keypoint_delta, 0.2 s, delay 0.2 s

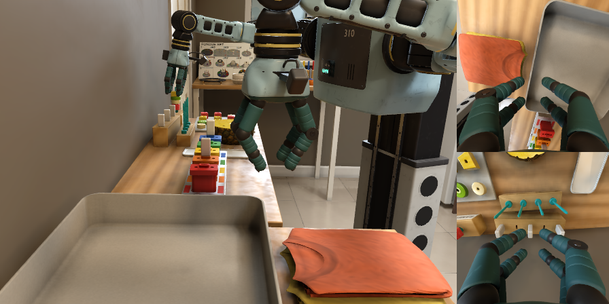R -177 196 1332, -17 99 -1, -6 -2 -100, 19, tips 19 -18 131, 19 18 131, -19 17 131, -19 -17 131. L 62 166 526, 0 100 0, -98 0 -18, 25, tips 19 21 131, 19 -21 131, -19 -20 131, -19 21 131. Base. Camera 367, 0 29 96, 100 -1 0

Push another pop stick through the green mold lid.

R468536585499498506497500506t500500500i500500500m500499500r500500500 L500500500495500500504500501t500499500i500500500m500500500r500499499 B500500500
